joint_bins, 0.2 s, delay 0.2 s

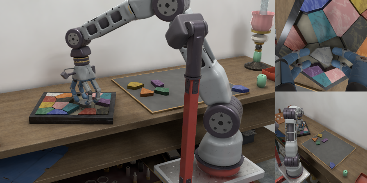R joints -44 23 96 5 68 28, 679 377 35, -14 -3 -99, 96 25 -14, 55, tips 18 -35 134, 18 36 135, -18 35 135, -18 -36 135. Torso joints 176. Camera -587 785 620, 83 -41 -38, -44 -90 1

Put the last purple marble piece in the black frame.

126 125 133 129 127 130 113 128 128 128 128 128 128 128 128 128 128 128 128 128
